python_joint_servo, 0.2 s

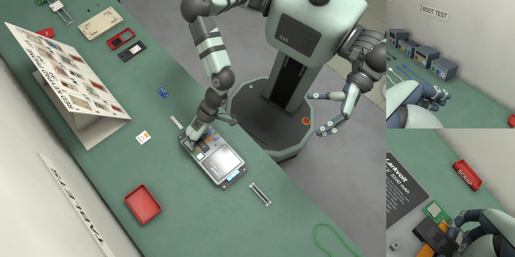R joints 116 13 57 94 59 15 2, 574 -70 862, 2 8 -100, 98 -19 0, 12, tips 17 21 90, 21 56 92, 5 37 59, -9 34 52. L joints 159 62 82 144 82 0 66, 416 193 1159, 59 -64 -48, -69 -72 11, 81, tips 13 10 103, 18 -89 104, 3 -89 105, -11 -90 102. Torso joints 644. Base. Camera 884 181 1911, -30 -26 -92, -62 79 -2
right.servo_j([2.018, 0.229, 1.001, 1.646, 1.023, 0.254, 0.042])
right.gripper.move(0.012)
right.move_thumb(0.017, 0.021, 0.090)
right.move_index(0.021, 0.056, 0.092)
right.move_middle(0.005, 0.037, 0.059)
right.move_ring(-0.009, 0.034, 0.052)
left.servo_j([2.780, 1.082, 1.434, 2.505, 1.423, -0.009, 1.148])
left.gripper.move(0.081)
left.move_thumb(0.013, 0.010, 0.103)
left.move_index(0.018, -0.089, 0.104)
left.move_middle(0.003, -0.089, 0.105)
left.move_ring(-0.011, -0.090, 0.102)
torso.move(0.644)
base.move(0.000, 0.000, 0.000)

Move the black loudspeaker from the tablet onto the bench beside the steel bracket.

right.servo_j([2.016, 0.228, 1.001, 1.647, 1.017, 0.256, 0.035])
right.gripper.move(0.000)
right.move_thumb(0.017, 0.040, 0.082)
right.move_index(0.018, 0.037, 0.081)
right.move_middle(0.005, 0.037, 0.056)
right.move_ring(-0.009, 0.034, 0.051)
left.servo_j([2.780, 1.081, 1.433, 2.504, 1.423, -0.008, 1.149])
base.move(0.000, 0.000, 0.001)
